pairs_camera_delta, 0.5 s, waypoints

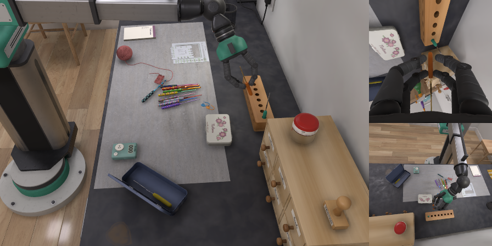R 193 -125 984, 43 88 18, 89 -40 -20, 16, tips 18 -15 146, 18 17 148, -18 12 145, -18 -12 145. Camera 801, -3 -68 -73

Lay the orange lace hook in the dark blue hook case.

position x=-38 y=+82 z=-88 rotation rx=+15.7 ry=+29.2 rz=+0.1 grip=-1 thumb thumb_x=+0 thumb_y=+0 thumb_z=+0 index index_x=+0 index_y=-1 index_z=+0 middle middle_x=+0 middle_y=-5 middle_z=-2 ring ring_x=+0 ring_y=+5 ring_z=-2
